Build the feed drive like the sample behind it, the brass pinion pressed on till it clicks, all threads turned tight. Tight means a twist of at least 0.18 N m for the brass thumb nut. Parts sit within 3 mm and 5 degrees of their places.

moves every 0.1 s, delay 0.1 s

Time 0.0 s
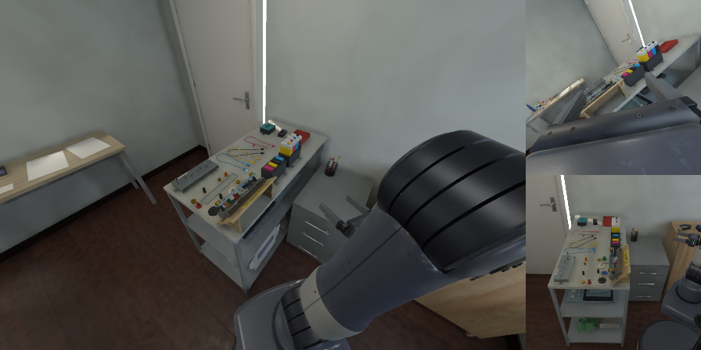C542 R560610340455507589588520543110e547533277 E481542

hold
E508501
E530505
E561510
E594515
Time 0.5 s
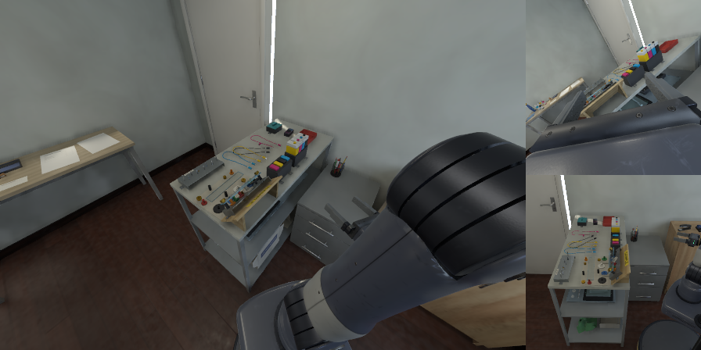C543 R567610336461507592591520537110e550533274 E485543

E622520
E640523
E646524
E639522
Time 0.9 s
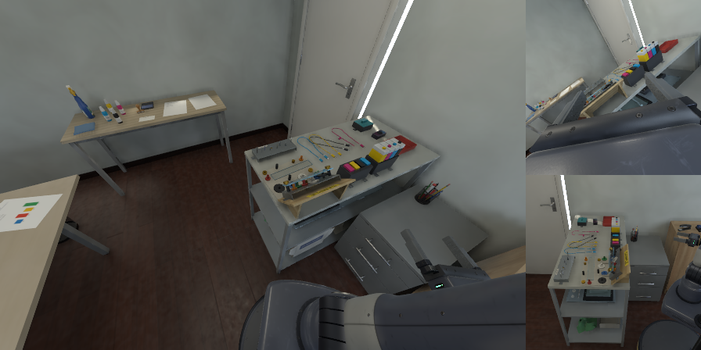C549 R616608283520507598596520479110e566531242 E520549

E621519
E593515
E558509
hold
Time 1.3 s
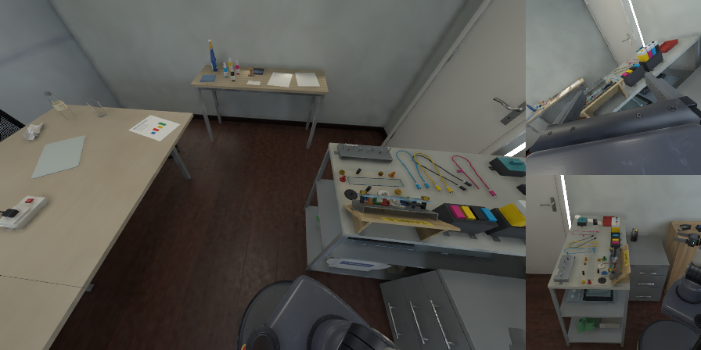C553 R627607234558507581579520442110e565530217 E544552

hold
hold
hold
hold
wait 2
